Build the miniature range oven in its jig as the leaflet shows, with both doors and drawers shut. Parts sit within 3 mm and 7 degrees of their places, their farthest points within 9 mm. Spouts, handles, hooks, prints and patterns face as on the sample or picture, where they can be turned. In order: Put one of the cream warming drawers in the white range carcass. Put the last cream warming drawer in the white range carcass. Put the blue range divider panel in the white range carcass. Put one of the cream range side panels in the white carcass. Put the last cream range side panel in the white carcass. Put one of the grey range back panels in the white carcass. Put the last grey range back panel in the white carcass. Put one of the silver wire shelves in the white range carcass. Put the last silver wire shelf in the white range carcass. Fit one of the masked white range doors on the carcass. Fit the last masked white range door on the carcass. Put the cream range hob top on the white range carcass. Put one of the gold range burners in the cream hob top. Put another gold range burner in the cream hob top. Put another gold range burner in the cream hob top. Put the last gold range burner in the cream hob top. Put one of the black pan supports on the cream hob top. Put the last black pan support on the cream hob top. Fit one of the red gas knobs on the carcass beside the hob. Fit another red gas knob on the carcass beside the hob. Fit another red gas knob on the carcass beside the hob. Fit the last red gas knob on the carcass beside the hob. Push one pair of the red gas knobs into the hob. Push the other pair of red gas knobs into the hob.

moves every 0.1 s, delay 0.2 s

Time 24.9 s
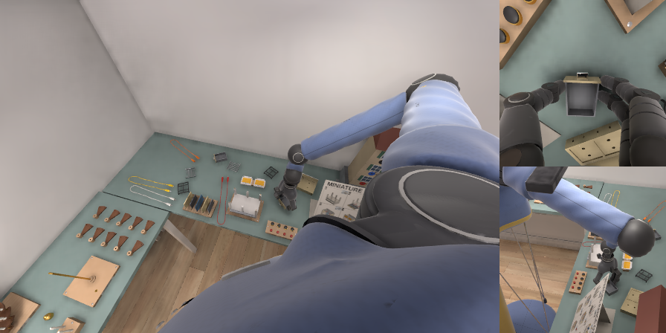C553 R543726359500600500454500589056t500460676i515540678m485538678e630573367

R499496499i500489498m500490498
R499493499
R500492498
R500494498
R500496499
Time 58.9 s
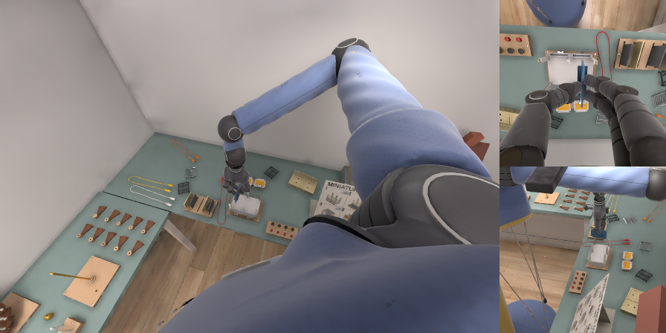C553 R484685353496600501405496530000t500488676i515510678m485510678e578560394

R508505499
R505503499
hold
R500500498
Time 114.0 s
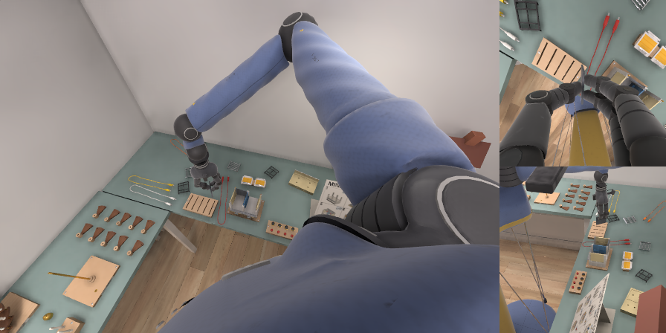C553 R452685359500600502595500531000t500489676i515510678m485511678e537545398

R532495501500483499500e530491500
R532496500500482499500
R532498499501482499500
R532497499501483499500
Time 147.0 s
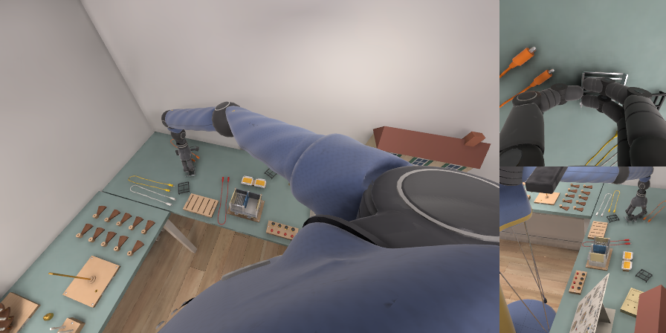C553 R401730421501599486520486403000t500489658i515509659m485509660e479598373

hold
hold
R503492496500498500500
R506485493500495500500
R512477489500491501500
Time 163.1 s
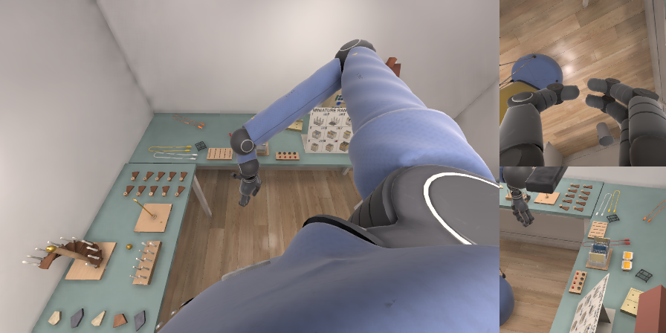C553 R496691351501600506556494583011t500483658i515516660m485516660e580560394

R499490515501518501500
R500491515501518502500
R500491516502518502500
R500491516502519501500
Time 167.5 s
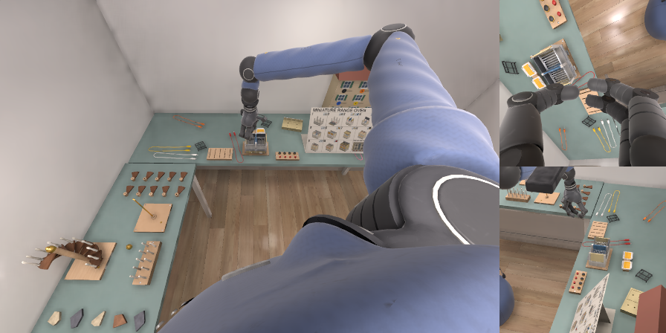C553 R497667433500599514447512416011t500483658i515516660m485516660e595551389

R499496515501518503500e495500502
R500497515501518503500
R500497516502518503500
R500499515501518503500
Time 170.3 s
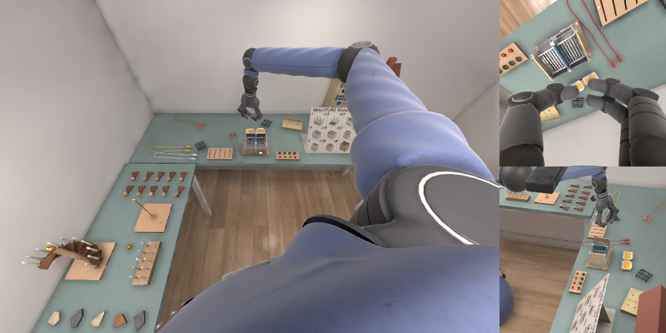C553 R498674476499598519419488557011t500483658i515516660m485516660e579563393

R500510515501518504500
R500512515501518504500e484510502
R500515515501518504500e482513502
R499519515501518504500
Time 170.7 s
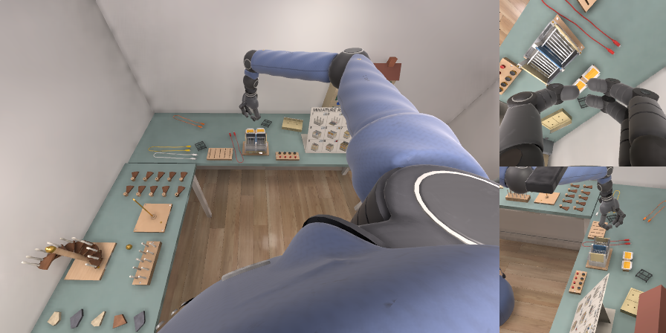C553 R498679484499598520438484577011t500483658i515516660m485516660e574567394

R500521514501518503500
R500522515502518503500
R500525514502516504500
R500528511501514503500
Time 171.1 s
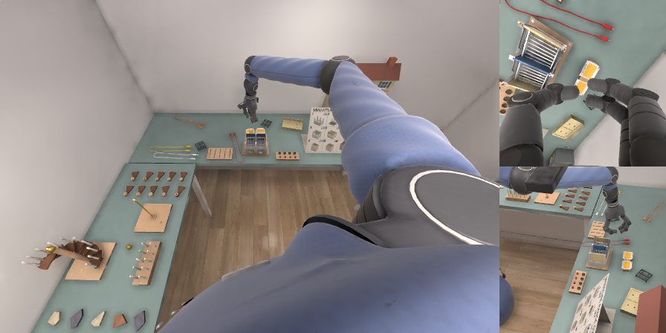C553 R498688491499598520462481591011t500483658i515516660m485516660e566575394

R500529509501512503500
R499528506501509502500
R501528505502507501500
R499528503502506501500
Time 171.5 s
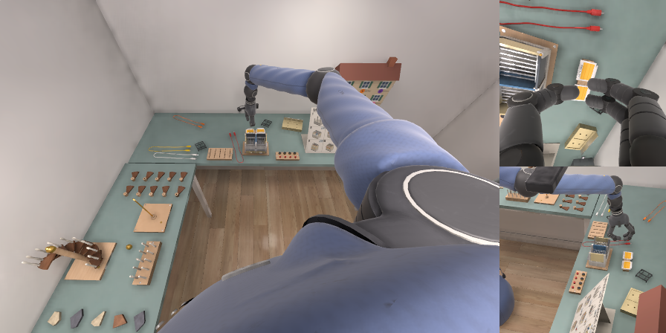C553 R499701497499598520483480596011t500483658i515516660m485516660e558584393

R500526503501505501500e473517496
R500524502501505501500
R500518502501504501500
R499514500501502501500
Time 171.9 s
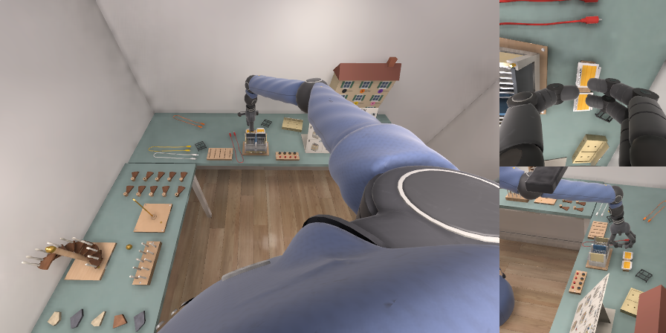C553 R499713499499598521491479597011t500483658i515516660m485516660e552589392

R500508500501502501500
R500504499
R499501498
hold
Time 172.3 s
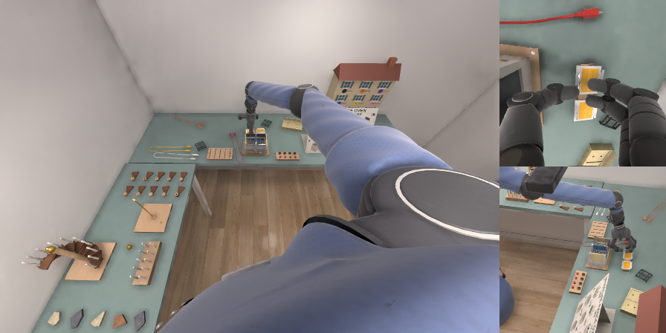C553 R499721500499598522496478598011t500483658i515516660m485516660e547594391

hold
hold
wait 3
R501497497
hold
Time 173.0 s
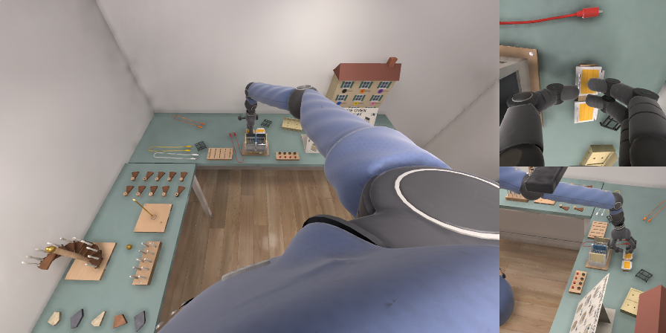C553 R499721500499598522496478597011t500483658i515516660m485516660e547594391

hold
R499498497
hold
R499499497
R499503497
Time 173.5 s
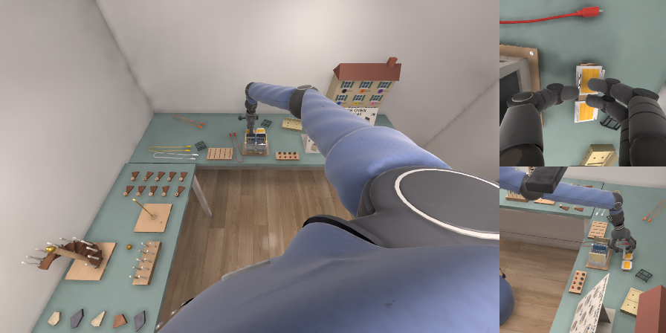C553 R499721500499598522496478597011t500483658i515516660m485516660e547594391

R498507497
R498508497
R499507497
R500506497
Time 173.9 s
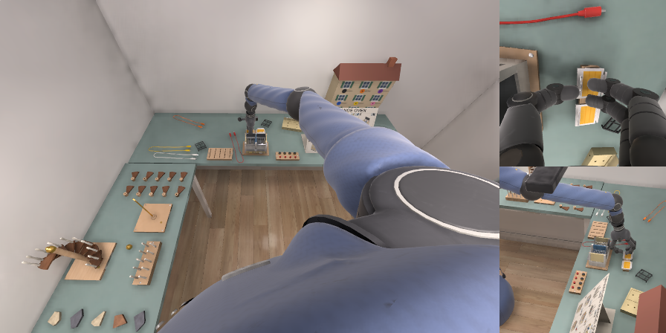C553 R498724500499598522496478597011t500483658i515516660m485516660e544596390

R500505497
hold
hold
R500497498t500504500i500496500m500496500
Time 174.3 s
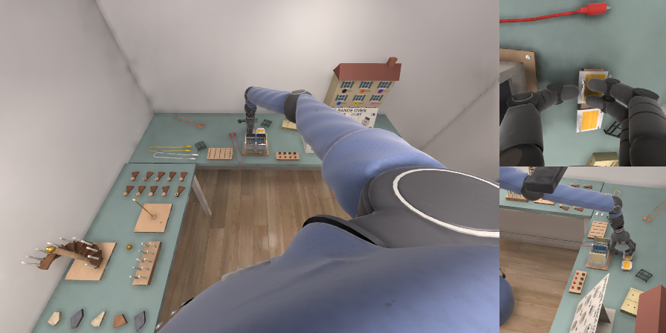C553 R498727500499598522496478597011t500483658i515516660m485516660e542598390

Rt500505500m500495500
Ri500496500m500495500
Rt500504500i500495500m500495500
Rm500495500
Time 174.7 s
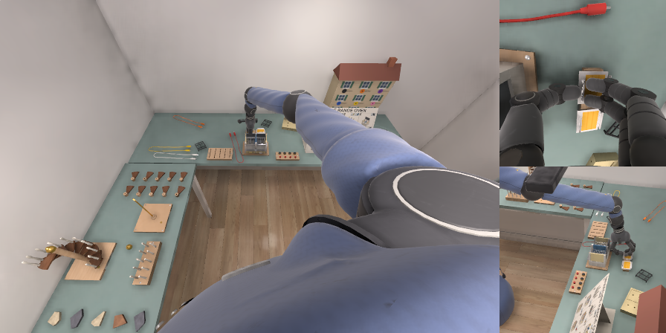C553 R498727500499598522496478597002t500487658i515513660m485512660e542598390

Rt500503501i500495501
Rt500500499i500500499m500499499
Rt500502498i500499498m500498498
R500498497
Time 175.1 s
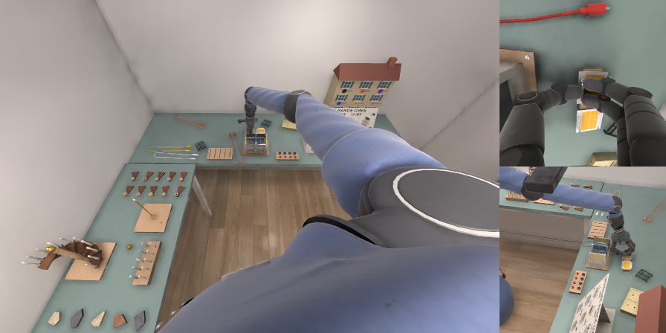C553 R498727500499597522496478597000t500489659i515510661m485509661e542598390

R500494497t500502499i500498499m500498499
R501488498i500498500
R500485498
R499486497t500502499
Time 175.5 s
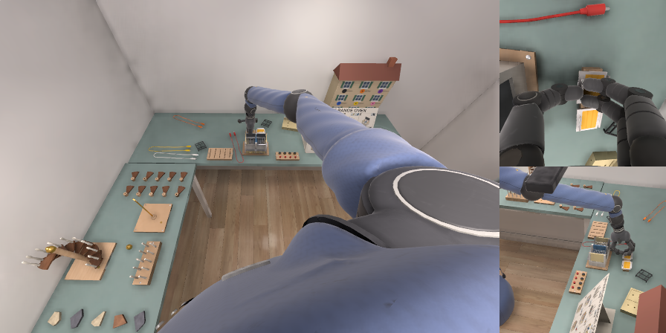C553 R498726500499597522496478597000t500489658i515509659m485508660e543598390

R500490497t500503499m500498499
R500493497i500498499m500497499
R500495498t500504498
Ri500497499m500496499
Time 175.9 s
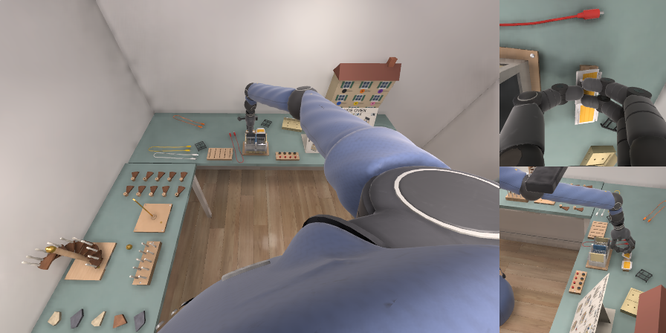C553 R498721500499597522496478597000t500490658i515509660m485508660e547595391

Rm500496498
hold
hold
R500491497
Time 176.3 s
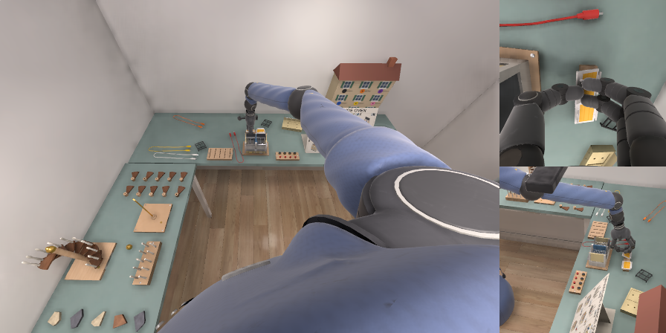C553 R498721500499598522496478597000t500490658i515508660m485508660e547595391

R499482496501499500500
R500468495501497500500e512484506
R501456494501496499500
R500447494501495498500
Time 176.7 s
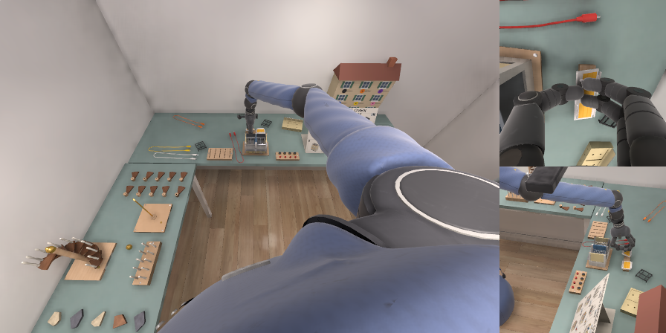C553 R498714499499597523494477597000t500490658i515508660m485508660e554590392

R499446492501492498500
R499445490502489497500e520472504
R499448487503486496500e521472503
R499454486503484495500e519476501
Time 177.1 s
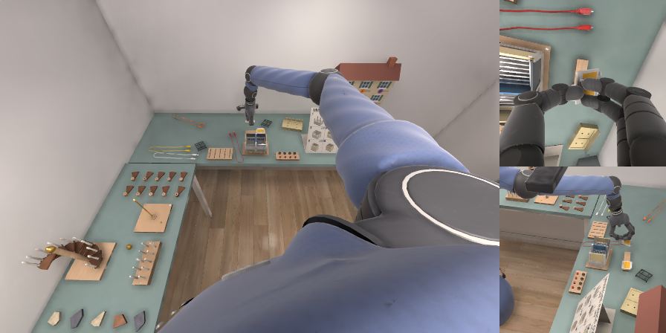C553 R498692496499596526482474595000t500490658i515508660m485508660e567578393

R500463485503483494500e515482500
R500470485503482494500e514485499
R499476484503482494500e513485499
R499481485504483493500e510490499
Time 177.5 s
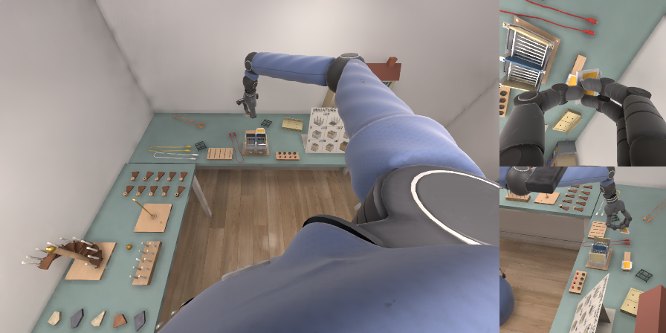C553 R498676491499595532456471585000t500490658i515508660m485508660e577568393

R499483485504483493500e511491498
R499486485504483493500
R500489485503484493500
R500492485503484492500
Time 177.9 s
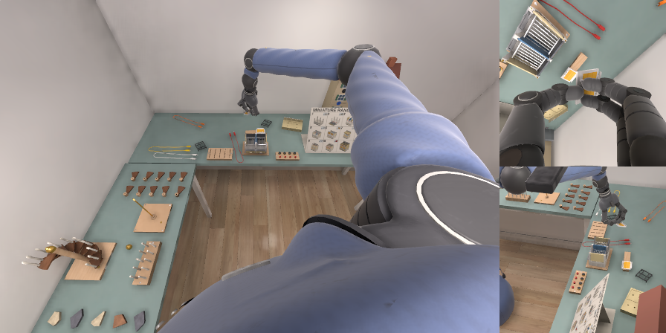C553 R497668485500593538433472569000t500490658i515508660m485508660e584562392

R500493486504484492500
R499495485504483492500
R499496484503484492500
R499496485503484492500
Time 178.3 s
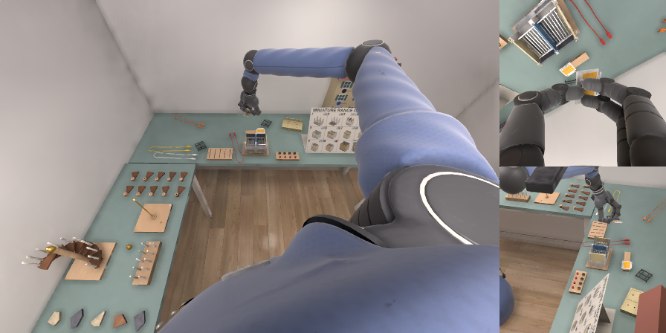C553 R497666480501591543417477551000t500490658i515508660m485508660e587560391

R500498486504484491500e505494499
R500500485504484491500e505495499
R499500485504485491500
R499501485504485491500
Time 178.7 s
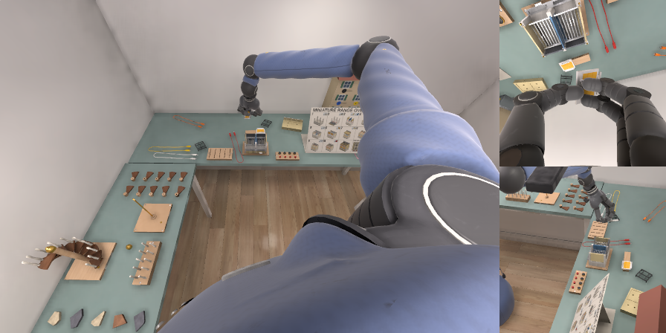C553 R497665474501587549404488525000t500490658i515508660m485508660e591556390

R499501486504484490500
R500503486503485490500
R500504486503485490500
R500505486504485490500
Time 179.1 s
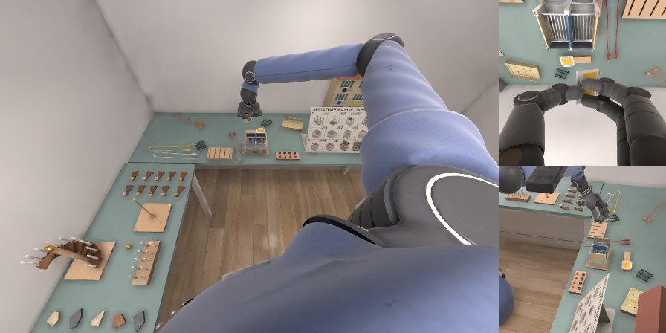C553 R497666468502584554400502501000t500490658i515508660m485508660e593556389

R500506486504485489500
R499507486504485489500e498499500
R499507486504486489500
R499507486504486489500
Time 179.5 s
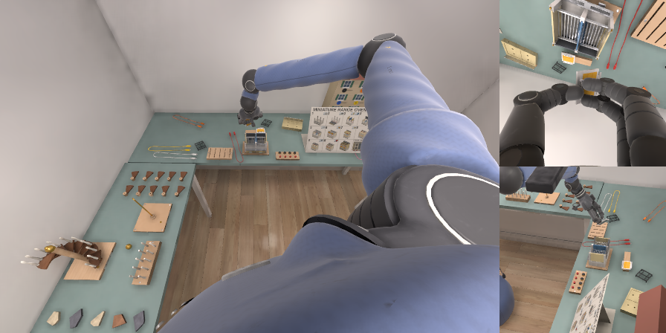C553 R497669464502581558403516482000t500490658i515508660m485508660e594556389

R500508486503486488500
R500508487503486488500
R500510487504486488500
R499510487504486488500
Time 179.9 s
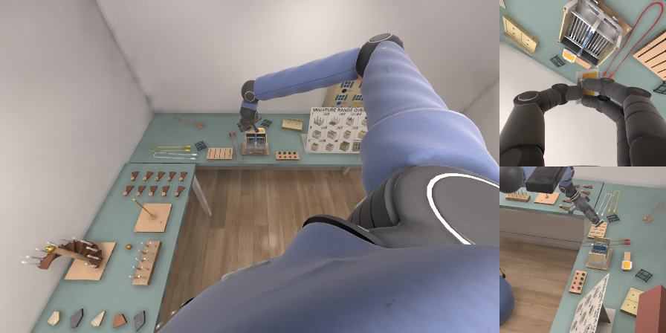C553 R497674458503577564415536461000t500490658i515508660m485508660e592556390

R499511487504487488500e492501502
R499511488504487487500
R499511488504487487500
R500513488503487487500
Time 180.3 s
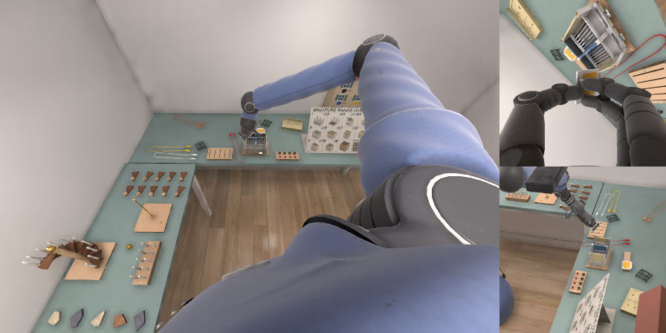C553 R497680453504572569433553448000t500490658i515508660m485508660e589557391

R500514488503487487500
R500514489504488487500
R500515490504488487500e496515499
R499517491503488486500e496517500
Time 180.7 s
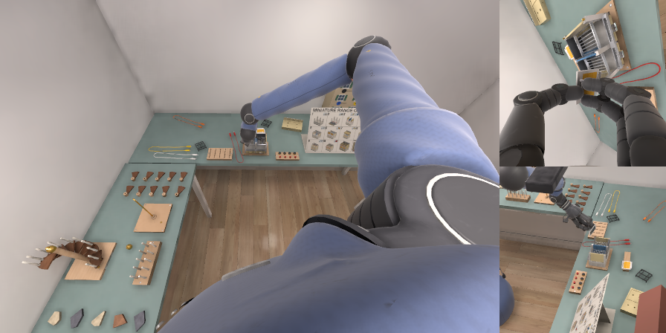C553 R497687449504568573456567440000t500490658i515508660m485508660e585558392

R500518492503488486500e493514500
R499518494504489487500e495515500
R500518496504490488500e498516499
R501518498503492490500e497514499
